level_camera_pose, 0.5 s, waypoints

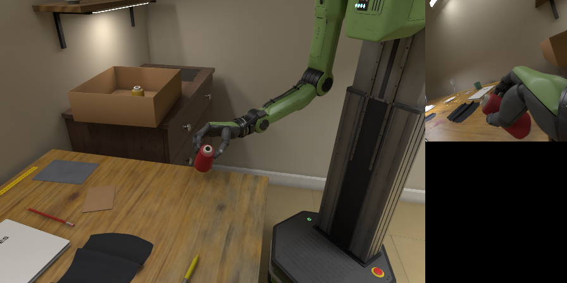R -15 449 762, -37 41 -84, -91 -36 23, 39, tips 14 19 124, 21 72 125, 4 73 125, -12 74 122. Camera 1322, 0 48 88, 100 0 0
R496612440463541416409464523039t500500500i500500500m500500500r500500500

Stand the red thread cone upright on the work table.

R494612440464510407407484534024t501529492i500485497m500492498r500495499
